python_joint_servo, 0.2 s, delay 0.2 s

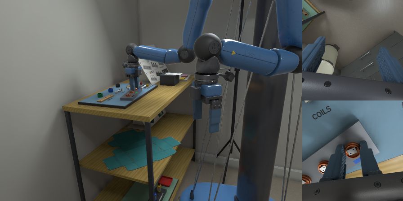R joints 37 7 94 0 -101 -166, 398 -454 905, 0 0 -100, -78 -63 0, 28. L joints 0 -23 129 0 -106 0, 288 216 939, 0 0 -100, 0 100 0, 94. Torso joints 795. Base. Camera 578 749 1200, -21 -93 -30, -97 24 -5
right.servo_j([0.643, 0.117, 1.649, 0.002, -1.768, -2.890])
right.gripper.move(0.028)
left.servo_j([-0.001, -0.402, 2.251, 0.000, -1.849, 0.001])
left.gripper.move(0.094)
torso.move(0.795)
base.move(0.000, 0.000, 0.000)

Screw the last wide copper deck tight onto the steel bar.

right.servo_j([0.643, 0.117, 1.648, 0.002, -1.767, -2.438])
right.gripper.move(0.023)
